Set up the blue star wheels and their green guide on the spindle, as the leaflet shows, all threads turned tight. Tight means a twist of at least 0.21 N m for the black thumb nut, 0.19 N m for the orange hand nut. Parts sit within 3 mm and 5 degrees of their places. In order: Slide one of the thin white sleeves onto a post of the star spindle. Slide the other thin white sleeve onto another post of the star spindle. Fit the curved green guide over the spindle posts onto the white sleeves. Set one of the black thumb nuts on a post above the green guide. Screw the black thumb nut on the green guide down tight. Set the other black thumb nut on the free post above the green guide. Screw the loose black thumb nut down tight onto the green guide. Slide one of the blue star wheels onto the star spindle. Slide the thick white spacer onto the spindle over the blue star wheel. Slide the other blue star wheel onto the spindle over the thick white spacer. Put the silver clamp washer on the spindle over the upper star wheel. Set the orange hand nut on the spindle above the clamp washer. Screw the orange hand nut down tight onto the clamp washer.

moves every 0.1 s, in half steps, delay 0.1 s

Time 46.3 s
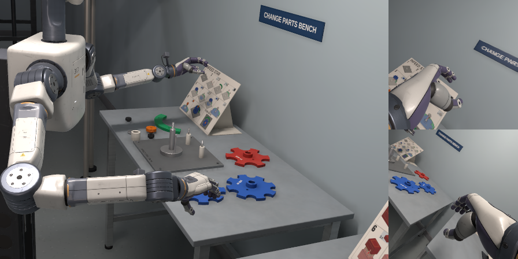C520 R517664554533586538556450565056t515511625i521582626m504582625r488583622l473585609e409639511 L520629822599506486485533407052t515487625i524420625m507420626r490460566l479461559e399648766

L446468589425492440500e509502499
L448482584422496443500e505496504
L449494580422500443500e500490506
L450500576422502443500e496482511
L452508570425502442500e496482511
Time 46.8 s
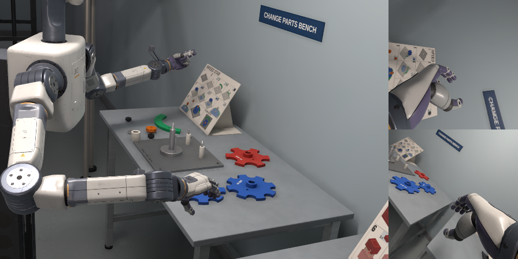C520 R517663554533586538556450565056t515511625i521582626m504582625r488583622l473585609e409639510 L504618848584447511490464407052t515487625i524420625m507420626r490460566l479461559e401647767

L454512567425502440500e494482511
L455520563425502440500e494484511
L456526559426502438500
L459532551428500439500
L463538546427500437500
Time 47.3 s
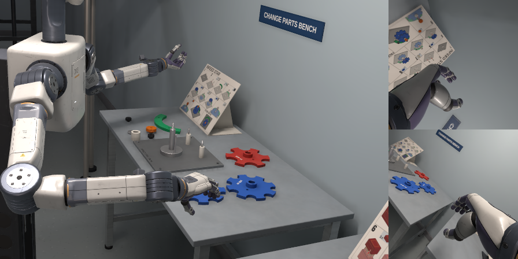C520 R517664554533586538556450565056t515511625i521582626m504582625r488583622l473585609e409640510 L491623866550431553457427447052t515487625i524420625m507420626r490460566l479461559e400644769

L465544541427498435500
L469546534429498435500
L473548529431498436500
L477552524429496435500
L478558520429492435500
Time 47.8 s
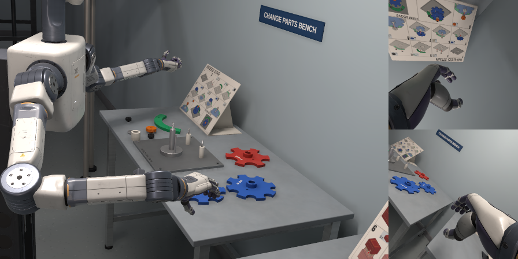C520 R517663554533586538556450565056t515511625i521582626m504582625r488583622l473585609e409640510 L482634876518456588420441487052t515487625i524420625m507420626r490460566l479461559e399642770

L478562514430488438500
L477572507427482441500
L473584499423478448500
L472596488418474455500e506508496
L473604474416472462500e511512491
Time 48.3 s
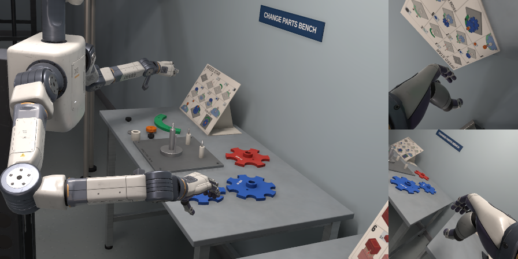C520 R517664554533586538556450565056t515511625i521582626m504582625r488583622l473585609e409640510 L475654879496517599401489498052t515487625i524420625m507420626r490460566l479461559e399641771

L479604457416472469500
L485600440412474472500
L491596423411476476500
L499584411414478479500
L505574406418482480500
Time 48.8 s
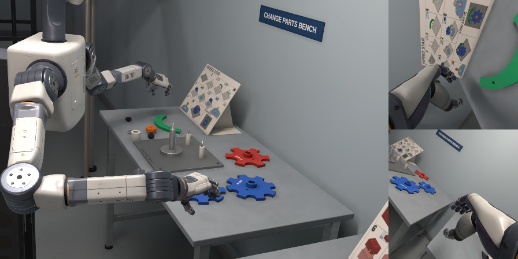C520 R517664554533586538556450565056t515511625i521582626m504582625r488583622l473585609e409639511 L470683865491583556404507473052t515487625i524420625m507420626r490460566l479461559e402645768

L510564410426486483500
L512554430445490487500
L511544457468494493500
L505534479484498497500
L502516494
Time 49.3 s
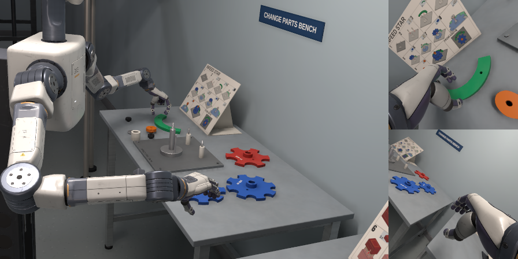C520 R517664554533586538556450565056t515511625i521582626m504582625r488583622l473585609e409639511 L472700843500600503408501460052t515487625i524420625m507420626r490460566l479461559e407648766

hold
L499500502500500500500
hold
L500500500
hold
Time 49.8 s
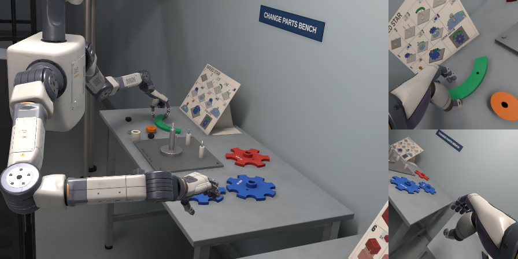C520 R517663554533586538556450565056t515511625i521582626m504582625r488583622l473585609e409639511 L472702842500600500408500460052t515487625i524420625m507420626r490460566l479461559e408648766

L500510500
L500524500
L500538500
L500544500
L500538500
L500530500
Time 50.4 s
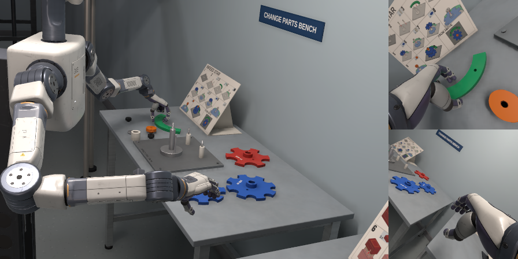C520 R517663554533586538556450565056t515511625i521582626m504582625r488583622l473585609e409639511 L472709842500600500408500460052t515487625i524420625m507420626r490460566l479461559e410649765

L500518500
L500508500
hold
hold
L500502500499500502500t500487500i500512500m500512500
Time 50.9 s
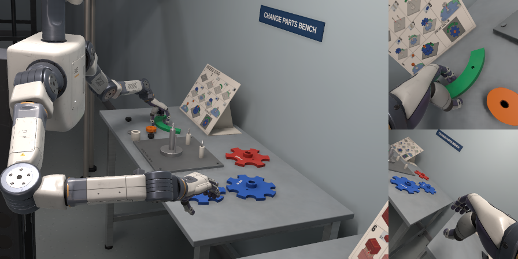C520 R517663554533586538556450565056t515511625i521582626m504582625r488583622l473585609e409639511 L472713842500600500408500460052t515487625i524420625m507420626r490460566l479461559e412649765

hold
Lt500496500i500504500m500505500
Lt501491498i499502499m499502498r500500499
Lt502476493i499509497m499508496r500500497l500500498
Lt504464487i498517495m499515494
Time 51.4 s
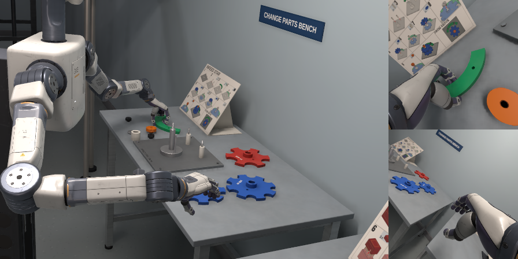C520 R517664554533586538556450565056t515511625i521582626m504582625r488583622l473585609e409639511 L472713842500600500408500460037t515479625i524427625m506427625r490460566l479461559e413649765

Lm500516494r500500497l501500497
Lt503465487i498521495m500519494r500500497
Lr500500497l501500498
Lr500500497l500500498
Lt503466488i498519495r500500497l500500498
L500496500t502470490i498517496m499516495l500500498
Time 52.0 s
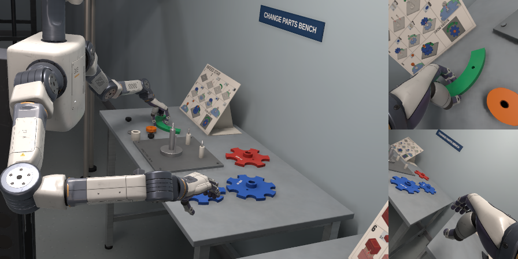C520 R517663554533586538556450565056t515511625i521582626m504582625r488583622l473585609e409639511 L472713842500600500409500460035t515477624i524428625m507427625r490460561l479461555e413649765

L500484500500504500500t502472491i498516496m499515495r500499497l500499498
L501470496500510500500t502473491i498515496m499514495l500499498
L504460489500518500500t502474492
L503458478500528500500t502475493i499514497m499513496r499499499l500499499
L507462468500534500500
